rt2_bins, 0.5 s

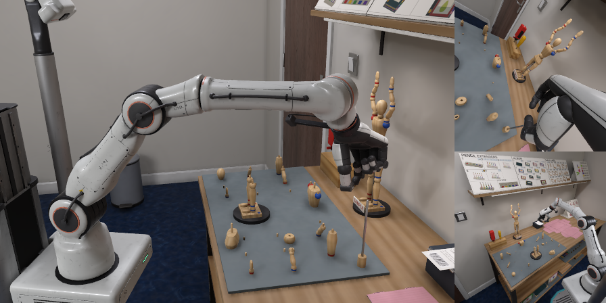R 771 86 223, 13 -7 -99, 46 89 0, 8, tips 25 46 155, 25 88 157, 9 61 105, -14 57 94, -31 56 85. Camera 626 -925 697, -16 92 -35, 99 16 -3

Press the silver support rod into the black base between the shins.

0 154 110 122 127 126 127 242 128 128 128 128 128 128 128 128 128 128 128 128 128 128 128
